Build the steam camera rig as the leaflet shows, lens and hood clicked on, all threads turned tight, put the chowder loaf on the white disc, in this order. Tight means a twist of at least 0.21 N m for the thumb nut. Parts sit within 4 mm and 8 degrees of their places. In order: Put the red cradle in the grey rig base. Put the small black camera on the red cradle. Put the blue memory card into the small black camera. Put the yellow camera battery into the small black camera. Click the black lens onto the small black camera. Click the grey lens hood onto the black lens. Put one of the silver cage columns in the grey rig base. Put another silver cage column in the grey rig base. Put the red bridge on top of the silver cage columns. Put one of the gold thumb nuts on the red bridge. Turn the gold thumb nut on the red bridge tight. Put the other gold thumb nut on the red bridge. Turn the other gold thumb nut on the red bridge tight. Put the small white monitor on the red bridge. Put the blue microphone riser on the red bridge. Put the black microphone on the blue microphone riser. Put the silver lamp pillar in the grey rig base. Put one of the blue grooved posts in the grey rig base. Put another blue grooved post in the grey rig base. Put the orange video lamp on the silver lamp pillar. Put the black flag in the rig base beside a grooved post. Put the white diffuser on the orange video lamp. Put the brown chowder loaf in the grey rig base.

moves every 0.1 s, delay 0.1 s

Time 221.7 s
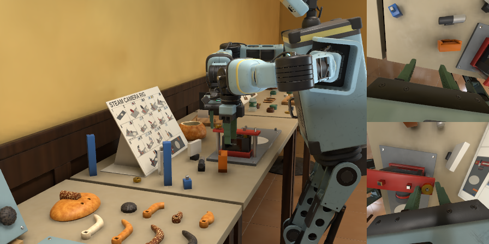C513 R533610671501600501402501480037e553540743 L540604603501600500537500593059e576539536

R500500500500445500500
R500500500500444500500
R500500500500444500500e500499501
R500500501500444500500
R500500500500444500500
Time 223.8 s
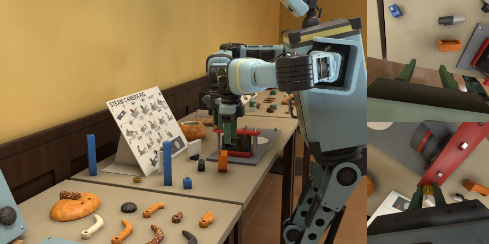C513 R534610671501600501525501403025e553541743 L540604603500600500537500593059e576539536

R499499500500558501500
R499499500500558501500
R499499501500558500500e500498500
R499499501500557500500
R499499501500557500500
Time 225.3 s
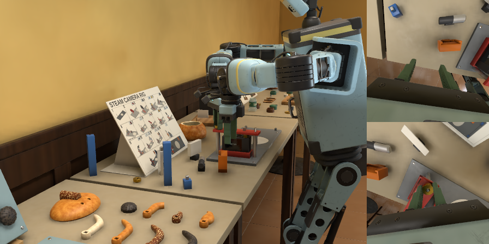C513 R533610671500600501485499599025e553540744 L540604603501600500537500593059e576539536

R500499500500524500500e500496499
R500499500500521500500
R500499500500524500500
R500499501500526500500
R500499501500527500500
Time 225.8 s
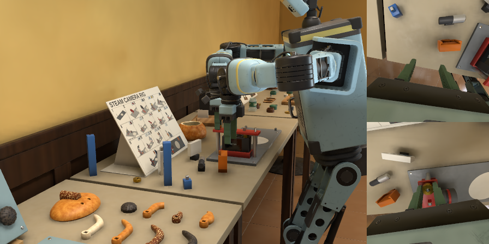C513 R533610671500600501536499593025e553540743 L540604603501600500537500593059e576539536

R500499500500528500500
R500499500500527500500e500497499
R500499500500522500500
R500499500500515500500
R500499500500509500500
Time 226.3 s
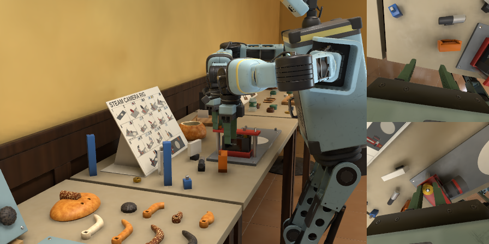C513 R533610671500600501573499568025e553539743 L540604603501600500537500593059e576539536

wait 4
R500498500
hold
hold
R500498500500507500500
R500498500500512500500
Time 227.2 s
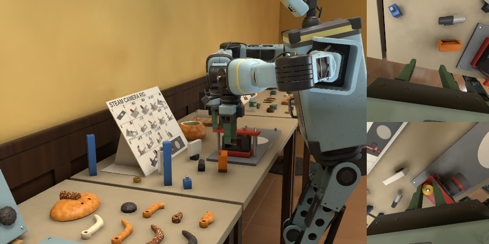C513 R533610671500600501577499564025e553539743 L539604603501600500537500593059e576539536

R500498500500515500500
R500498500500515500500
R500498500500510500500
hold
hold
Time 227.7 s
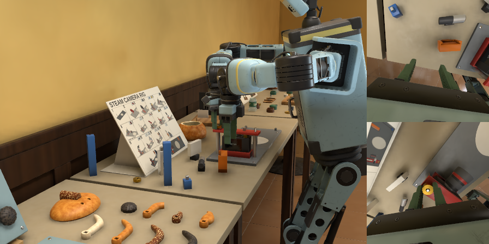C513 R533610671500600501587499549026e553540743 L539604603501600500537500593059e576539536

hold
hold
R500497500
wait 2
R500497500500501500500
R500497500500500500512
hold
R500499501
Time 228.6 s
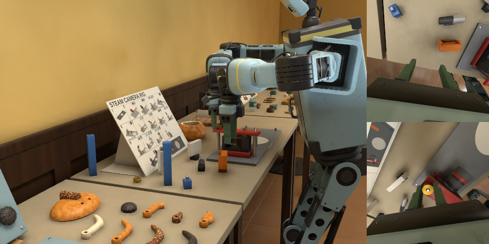C513 R533610671500600501587500549034e553539743 L539604603501600500537500593059e576539536

hold
hold
hold
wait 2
R500501500
R500502500
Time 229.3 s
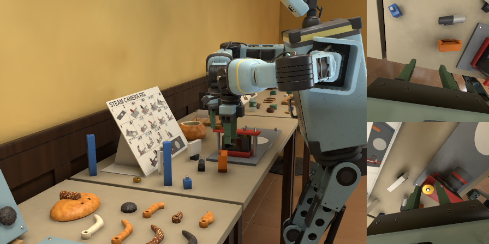C513 R533609671500600501588499548038e553539744 L540604603501600500537500593059e576539536

hold
hold
hold
R500495500
R501490500
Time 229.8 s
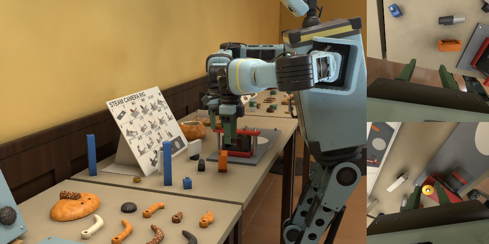C513 R533609671500600501588499548038e553539744 L540604603501600500537500593059e576539536

R501483500e500487501
R501479503
R501483513500497500500
R503491525500494500500
R505498537500492500500
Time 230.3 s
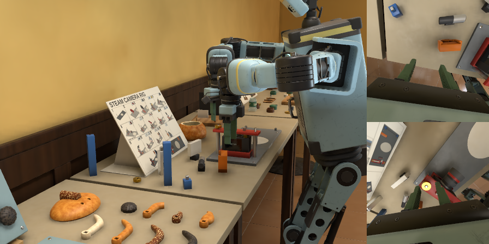C513 R534601675500600501586500551038e554534746 L540604603501600500537500593059e576539536

R506502546500490500500
R507503551500488500500e518498547
R507503554500487500500e522497547
R507503555501488500500e525499547
R508504555501488500500e528502545
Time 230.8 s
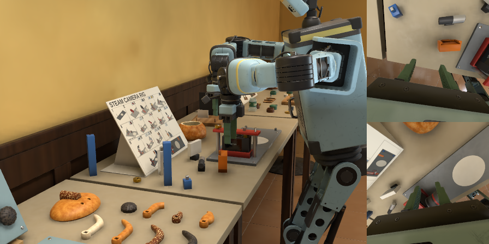C513 R537602701500600500573500568038e562533770 L540604603500600500537500593059e576539536

R508503554500487500500e532502543
R507502554500487500500e535501541
R507504553501488500500e535502536
R506504549501489500500e535503532
R505502541500491500500e531502524
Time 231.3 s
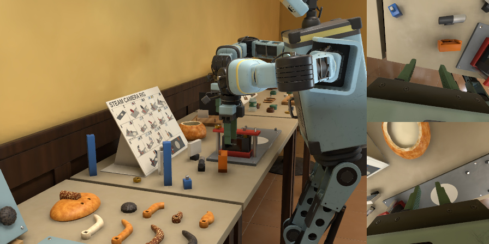C513 R542604734499600500554500584038e583535797 L540604603501600500537500593059e576539536

R504502532500493500500
R503501522501495500500
R502501513501497499500
R501500506
R500500502500500500500
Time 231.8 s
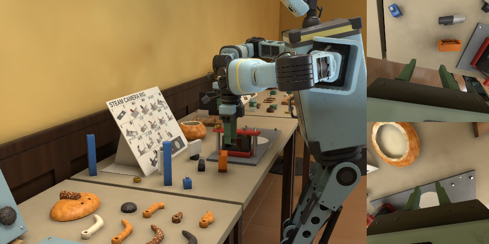C513 R543605745500600500546500589038e592536803 L540604603501600500537500593059e576539536

hold
hold
B500502498
B499506494
B498512488
B497519481
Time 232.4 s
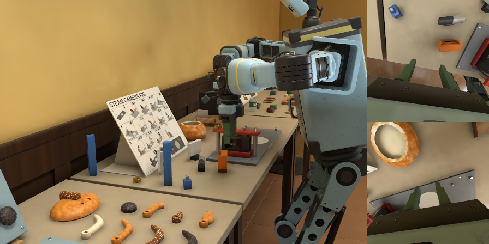C513 R544605744500600500548500588038e594536801 L539604603501600499538500593059e573539534

B497525476
B497529472
B497531468
B496533466
B496534466
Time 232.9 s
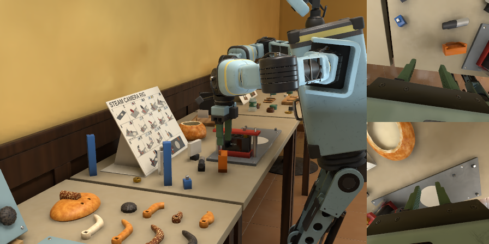C513 R551605739500600500555500583038e605536792 L533604598501600499546500589059e562539528

B496534467
B496532468
B497528471
B498523476
B498518482
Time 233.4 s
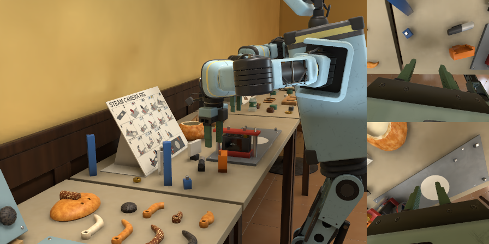C513 R560605729500600500566500575038e622536774 L523604592500600500557500582059e541539519

B498512488
B499506494
hold
hold
hold
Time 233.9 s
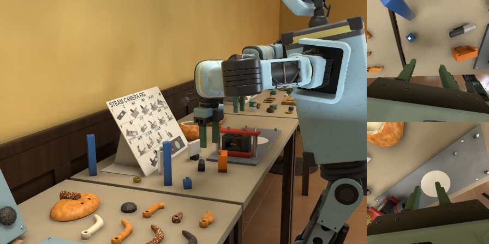C513 R562605727500600500568500573038e624536771 L521604591500600500560500580059e538539518

hold
hold
L500495500
L498489501500499500491
L490483501500492500500
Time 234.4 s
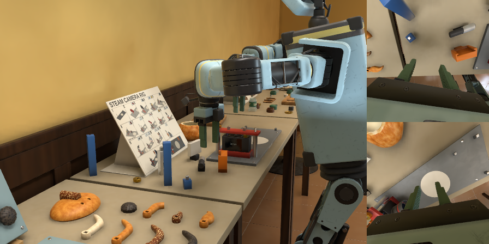C513 R562605727500600500568500573038e624536771 L521602592501600500560500580059e538538518

L481481501500484500500
L472486503500476500500
L465493504499470500500
L461496505499468500500
L460497505500467501500e488495516
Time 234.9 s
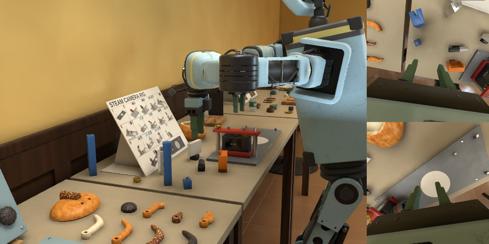C513 R562605727500600500568500573038e624536771 L509595593501600499529500596050e535536521

L461497504500467501500
L461497504500467501500
L461497504500467500500
L461498504500468500500
L461497505500468501500
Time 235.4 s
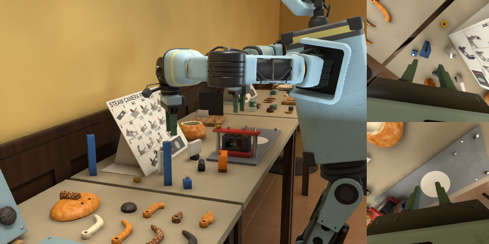C513 R562605727500600500568500573038e624536771 L485593595501600500461501592050e527535533

L461498505500467501500e488496524
L461503504500467501500e488497526
L462510504499468501500
L468526503499473501500
L475541503500479501500
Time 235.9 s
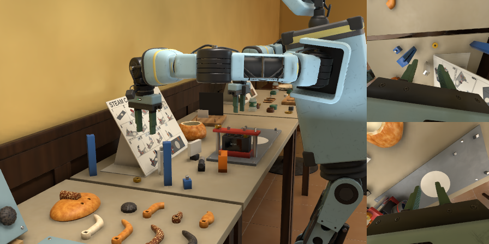C513 R562605727500600500568500573038e624536771 L465596597501600500415501552050e521536547

L485551501500488501500
L495554500500496501500
L500548500e499520507
L501539500e499515507
L500526500
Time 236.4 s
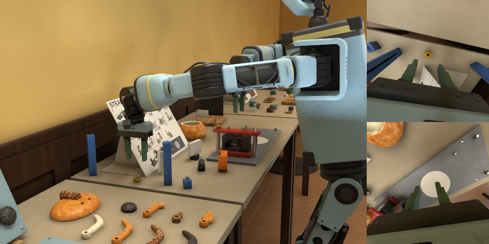C513 R562605727500600500568500573038e624536771 L459619598500600500408500538050e519547553

L500516499500500500500
L500506500
hold
hold
hold
